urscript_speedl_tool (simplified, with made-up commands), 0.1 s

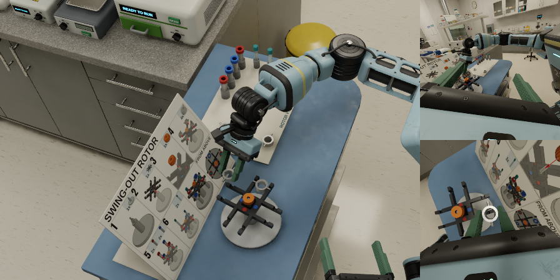R -88 1240 786, -33 85 -41, -77 1 64, 33. L 172 1070 482, -10 7 99, 92 37 7, 110. Base. Camera 2296, -9 81 58, 99 11 0

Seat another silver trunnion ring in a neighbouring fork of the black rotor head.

right: speedl(in_tool([0.077, -0.038, 0.056, 0.11, -0.02, -0.33]), a=5)
right: rq_move(197)
left: speedl(in_tool([0.000, 0.000, 0.000, 0.00, 0.00, 0.00]), a=5)
left: rq_move(0)
set_base([0.000, 0.000, 0.00])
